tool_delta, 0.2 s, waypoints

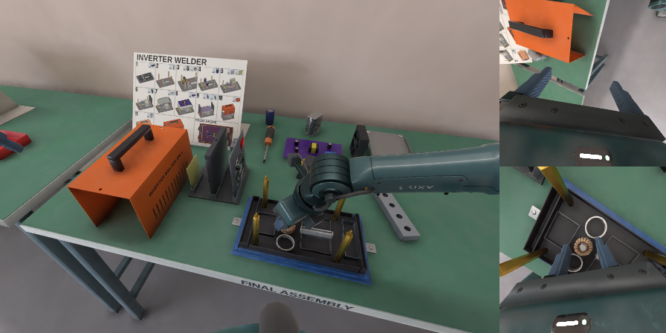R 91 449 331, -18 94 29, 85 0 52, 46. L -377 230 234, 6 90 42, -26 42 -87, 110. Base. Head 6 41. Camera 1297, 0 65 76, 100 0 0

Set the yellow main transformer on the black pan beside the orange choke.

R505500486500500500500 L500500500 B500500500
